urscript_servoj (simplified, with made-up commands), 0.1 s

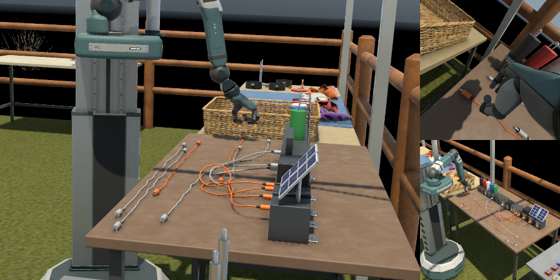R joints -92 65 104 -25 18, 15 540 64, -19 0 -98, 21 98 -4, 10, tips 17 29 106, 17 65 107, 6 43 74. Torso joints 839. Base. Camera 2331 81 498, -97 14 -21, 13 99 4
servoj([-1.6083, 1.1362, 1.8174, -0.4396, 0.3194])
rq_move(228)
set_thumb([0.017, 0.029, 0.106])
set_index([0.017, 0.065, 0.107])
set_middle([0.006, 0.043, 0.074])
set_torso([0.839])
set_base([0.000, 0.000, 0.0000])

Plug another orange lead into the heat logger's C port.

servoj([-1.6388, 1.1924, 1.7873, -0.4964, 0.2616])
set_base([0.000, 0.000, -0.0001])
